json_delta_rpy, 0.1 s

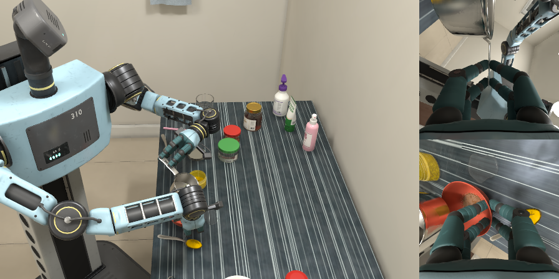R 375 196 35, -34 29 -89, 79 -42 -44, 0, tips 18 -7 129, 19 5 130, -19 7 131, -19 -6 130. L 226 246 163, 8 -99 -12, 47 -7 88, 0, tips 19 6 130, 19 -6 131, -19 -6 131, -19 6 130. Camera 1017 -437 1080, -52 58 -63, 74 67 1

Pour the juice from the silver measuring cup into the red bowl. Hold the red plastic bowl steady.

{"left": {"position": {"x": -3.5, "y": -3.8, "z": 1.0}, "rotation": {"roll": 0.6, "pitch": 1.4, "yaw": -0.6}}}
